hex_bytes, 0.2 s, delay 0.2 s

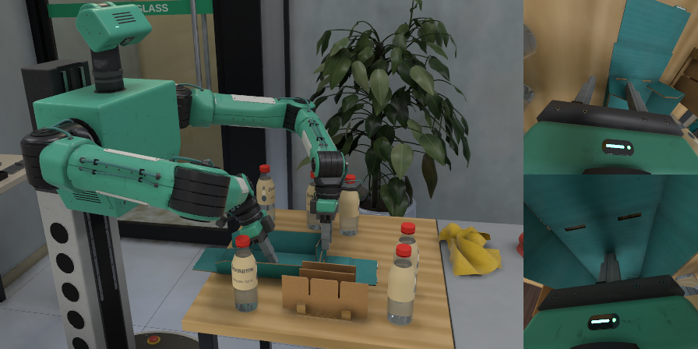R 2 696 1215, 42 90 -12, 24 2 97, 0. L 148 670 1255, -4 98 -19, -21 -20 -96, 56. Base. Camera 1493, -1 35 94, 100 4 0

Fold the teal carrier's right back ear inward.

800800800800800800FFF7567E27F98008008007CB800800800
